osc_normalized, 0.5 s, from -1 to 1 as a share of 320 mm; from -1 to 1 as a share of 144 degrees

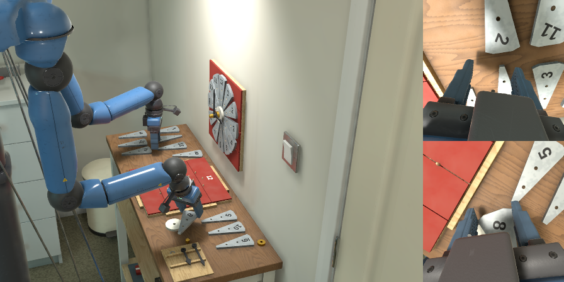R 468 -126 48, 32 28 -91, 67 -74 1, 53. L 475 365 46, 0 -1 -100, 35 94 -1, 59. Base. Camera 23 -1550 1106, 30 83 -47, 94 -33 1

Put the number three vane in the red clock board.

[-0.113, 0.412, 0.000, 0.000, -0.001, 0.194, 0.06, 0.130, 0.250, 0.001, 0.000, -0.002, 0.055, -0.26, 0.000, 0.000, 0.000]
